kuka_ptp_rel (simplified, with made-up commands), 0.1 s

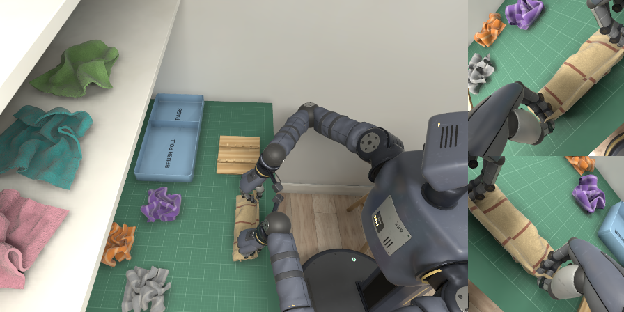R joints 38 62 -39 129 57 -91 50, 423 -259 826, -26 -1 -96, 96 4 -26, 0, tips 15 40 124, 24 54 126, 6 54 125, -10 40 64, -22 39 58. L joints 79 11 -87 101 60 -85 68, 455 -70 826, -24 10 -96, -90 36 26, 0, tips 15 -41 123, 24 -55 124, 6 -56 125, -10 -41 61, -21 -40 55. Torso joints 588. Base. Camera 581 355 1840, -8 -62 -78, -99 12 0

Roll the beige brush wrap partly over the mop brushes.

R: PTP_REL {A1 -0.73, A2 0.58, A3 0.04, A4 0.86, A5 -0.19, A6 0.40, A7 0.52}
L: PTP_REL {A1 -0.22, A2 0.11, A3 -0.29, A4 0.71, A5 -0.15, A6 -0.08, A7 0.64}
L: GRIP(0.3)
